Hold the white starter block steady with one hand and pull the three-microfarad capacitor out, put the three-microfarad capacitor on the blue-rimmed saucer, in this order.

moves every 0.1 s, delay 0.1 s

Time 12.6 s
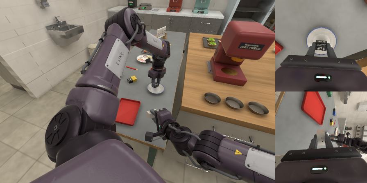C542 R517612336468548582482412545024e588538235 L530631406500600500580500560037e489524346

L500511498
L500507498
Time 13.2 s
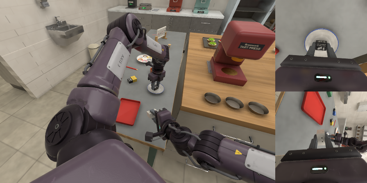C542 R517612336468548582482412545024e588538235 L530634406500600500580500560037e489526347

hold
hold
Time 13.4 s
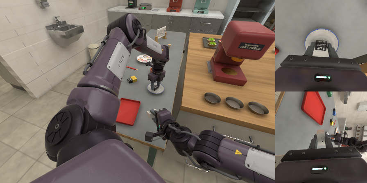C542 R517612336468548582482412545024e588538235 L530634406500600500580500560052e489526347

hold
hold
L499490498500500500510
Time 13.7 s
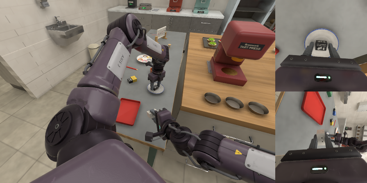C542 R517612336468548582482412545024e588538235 L530634406500600500580500560052e489526347

L499479496
L497466487498501498500
